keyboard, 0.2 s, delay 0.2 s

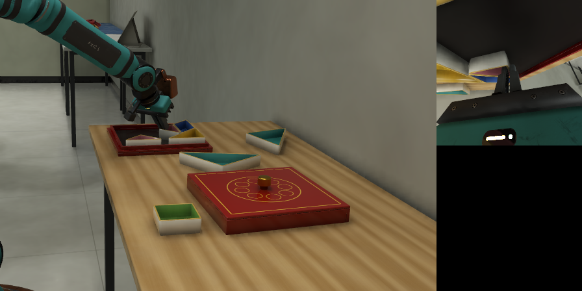R -151 411 1689, 29 79 55, -88 0 47, 4. Camera 458, 1 27 96, 100 -4 0

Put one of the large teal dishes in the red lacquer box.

> r8 z10
